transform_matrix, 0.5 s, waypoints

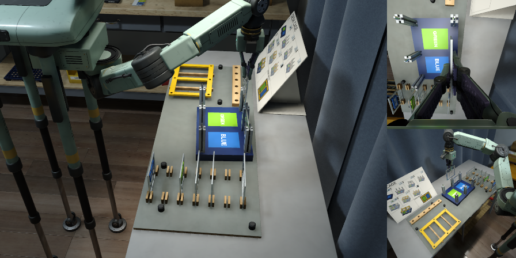R 719 -7 1089, 0 4 -100, 100 6 0, 2. Base. Camera 636 -1171 1767, -6 78 -62, 100 8 0
matrix: -0.056 0.998 0.000 0.719 0.998 0.056 0.039 -0.007 0.039 0.002 -0.999 1.089; gripper: 0.002
base: 0.000 0.000 0.000

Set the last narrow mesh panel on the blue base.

matrix: -0.056 0.998 0.001 0.725 0.997 0.056 0.048 0.032 0.048 0.004 -0.999 1.072; gripper: 0.000
